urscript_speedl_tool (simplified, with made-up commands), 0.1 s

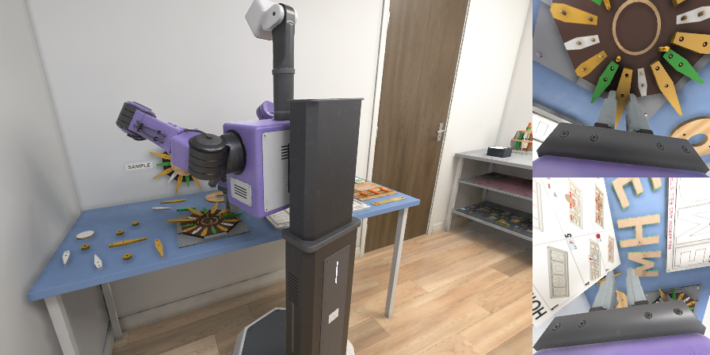R 1 258 1177, 0 100 0, 39 0 -92, 21. L -156 419 951, 1 100 0, -71 1 70, 21. Base. Camera 455, -1 29 96, 100 2 0

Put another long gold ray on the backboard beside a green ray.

right: speedl(in_tool([0.000, 0.000, 0.000, 0.00, 0.00, 0.00]), a=5)
right: rq_move(198)
left: speedl(in_tool([-0.001, 0.001, 0.024, 0.00, 0.00, 0.00]), a=5)
left: rq_move(254)
set_base([0.000, 0.000, 0.00])
